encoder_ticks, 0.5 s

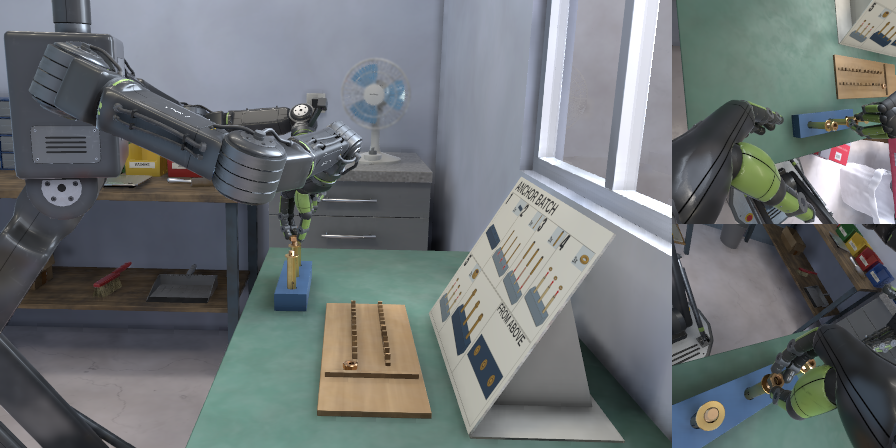R joints 65 34 -72 91 105 -74 -65, 422 -57 123, -2 4 -100, -41 91 5, 10, tips 14 34 124, 25 61 126, 6 58 125, -10 43 56, -22 42 51. L joints 55 47 -50 77 110 -85 38, 467 183 189, -65 -67 -36, -68 31 66, 96, tips 15 12 123, 21 -106 124, 4 -106 125, -13 -107 122, -28 -104 102. Torso joints 439. Base. Camera 186 -1312 441, 24 94 -23, 97 -24 2
2784,2430,1225,3082,3240,1202,1309,10,14,34,124,25,61,126,6,58,125,-10,43,56,-22,42,51,2674,2582,1475,2924,3302,1075,2480,96,15,12,123,21,-106,124,4,-106,125,-13,-107,122,-28,-104,102,439,0,0,2048

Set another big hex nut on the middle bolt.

2692,2542,1262,3340,2837,1395,2017,0,18,52,117,22,46,120,6,53,123,-10,43,55,-21,41,51,2675,2582,1475,2923,3302,1075,2480,96,15,12,123,21,-106,124,4,-106,125,-13,-107,122,-28,-104,102,439,0,0,2048
